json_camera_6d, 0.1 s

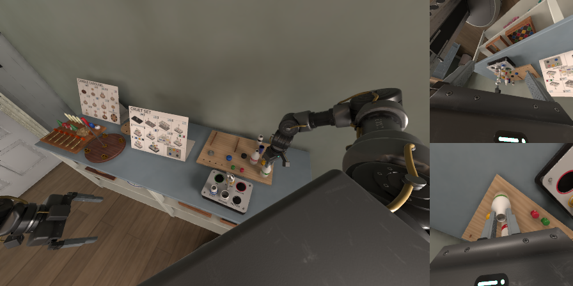R 298 118 801, 0 65 76, -89 35 -30, 21. L -375 235 452, 54 38 75, -33 -72 61, 110. Base. Camera 816, 0 -65 -76
{"right": {"position": [0.298, 0.118, 0.801], "rotation": [0.461, 0.678, -0.573, -0.888, 0.352, -0.297], "gripper": 0.021}, "left": {"position": [-0.375, 0.235, 0.452], "rotation": [-0.773, 0.576, 0.266, -0.329, -0.723, 0.608], "gripper": 0.110}, "base": [0.000, 0.000, 0.000]}

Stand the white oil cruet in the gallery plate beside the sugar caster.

{"right": {"position": [0.298, 0.116, 0.798], "rotation": [0.461, 0.678, -0.573, -0.888, 0.352, -0.297], "gripper": 0.000}, "left": {"position": [-0.375, 0.235, 0.452], "rotation": [-0.773, 0.575, 0.267, -0.327, -0.723, 0.609], "gripper": 0.110}, "base": [0.000, 0.000, 0.000]}
